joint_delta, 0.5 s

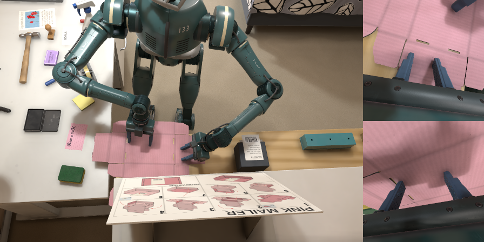R joints 79 27 -95 108 -124 81 -94, 465 -65 68, 36 -1 -93, 3 100 0, 80. L joints 57 49 -68 95 -85 58 -46, 495 131 68, 12 -62 -78, -98 -17 -2, 39. Torso joints 313. Base. Camera 909 65 1223, -44 3 -90, -10 99 8

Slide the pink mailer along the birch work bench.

R498500500513507513521501 L501498498499507515488501 T499 B500500500
